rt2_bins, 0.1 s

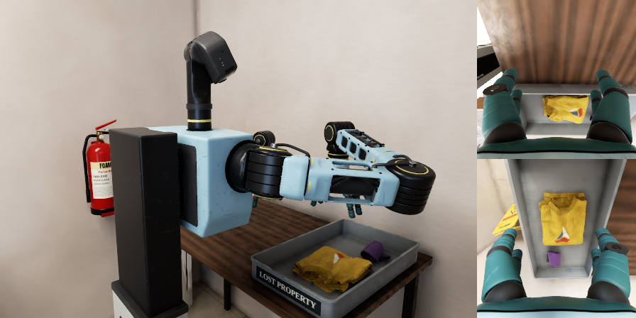R 420 -170 243, 0 0 -100, 0 100 0, 112, tips 19 -66 131, 19 66 131, -19 66 131, -19 -66 131. L 413 127 192, 0 -4 -100, 100 1 0, 112, tips 18 66 131, 19 -66 131, -19 -66 131, -19 66 131. Base. Camera -401 -703 562, 63 76 -18, 77 -64 0

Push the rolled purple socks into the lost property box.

1 128 128 128 128 128 128 0 128 128 128 128 128 128 128 128 128 128 128 128 128 128 128 128 128 128 0 128 128 128 128 128 128 128 128 128 128 128 128 128 128 128
